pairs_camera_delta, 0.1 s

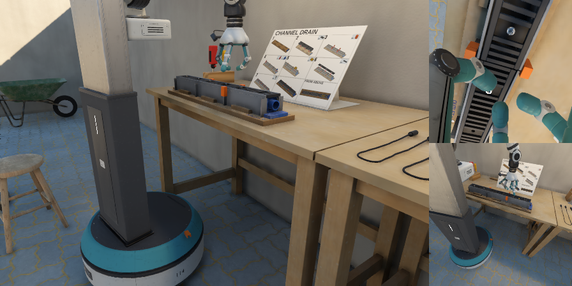R 74 -275 1063, 1 94 34, 100 1 -6, 27, tips 0 -20 133, 113 -36 129, 15 21 133, -12 16 133, -112 -37 130. Base. Camera 1100, -1 -94 -34

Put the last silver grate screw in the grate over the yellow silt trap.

position x=+0 y=+0 z=+0 grip=-3 thumb thumb_x=+0 thumb_y=+0 thumb_z=+0 index index_x=-1 index_y=+0 index_z=+1 middle middle_x=-3 middle_y=-4 middle_z=+0 ring ring_x=+0 ring_y=+0 ring_z=+0 little little_x=+0 little_y=+1 little_z=+0 | base forward=+1 left=+0 turn_left=+0.0
